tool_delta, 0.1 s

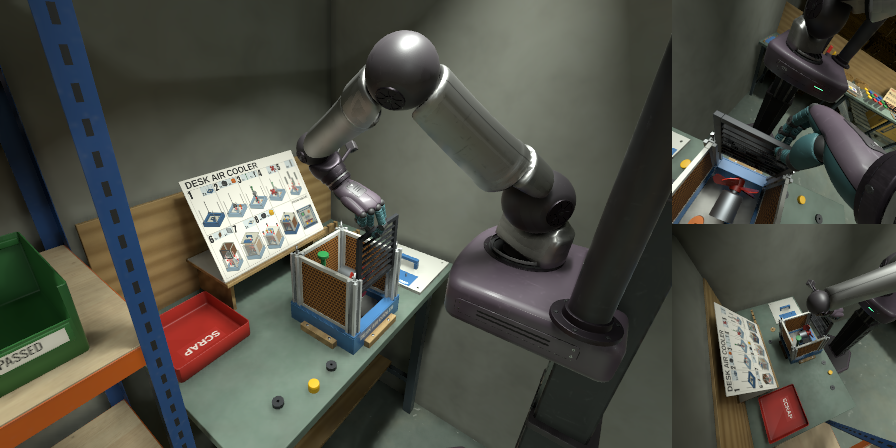R 91 402 757, 21 97 12, 78 -9 -62, 5, tips 14 37 124, 23 57 125, 6 57 125, -10 43 56, -22 42 51. Base. Camera 735, 0 46 89, 100 -1 0

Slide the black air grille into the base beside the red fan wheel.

R490496547500500500495t501514495i499494498m500494497r500500500l500500500
